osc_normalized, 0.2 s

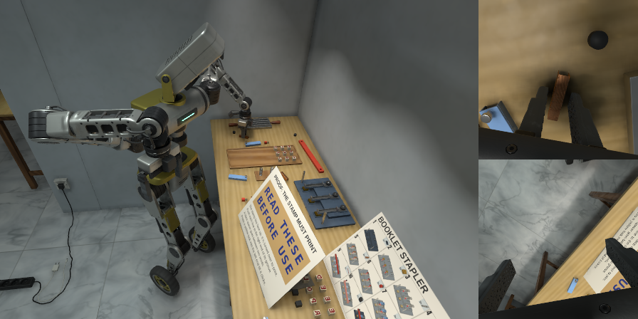R 316 -340 421, 0 0 -100, 0 100 0, 110. L 64 526 22, 0 0 -100, -25 97 0, 26. Base. Camera 810 -747 1009, -40 67 -63, 84 54 4

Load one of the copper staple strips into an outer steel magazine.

[0.000, 0.000, 0.000, 0.000, 0.000, 0.000, -1.00, 0.000, 0.000, 0.000, -0.006, -0.004, 0.000, 0.53, 0.000, 0.000, 0.000]
